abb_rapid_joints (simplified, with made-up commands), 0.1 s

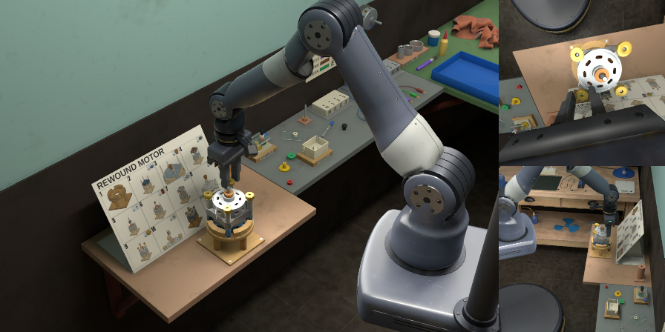R joints 13 48 83 0 48 4, 533 -108 159, 1 0 -100, 30 95 0, 27. Torso joints 496. Base. Camera 54 1064 1189, 27 -74 -62, -94 -34 -1
MoveAbsJ [13.0,48.0,83.3,0.4,48.3,4.2], v10, fine, tool0;
g_MoveTo 27.3;
Set_torso [495.5];
Set_base [0.0,0.0,0.0];

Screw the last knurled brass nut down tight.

MoveAbsJ [13.0,48.2,82.9,0.5,48.7,-23.4], v20, fine, tool0;
Set_base [0.0,0.1,0.0];
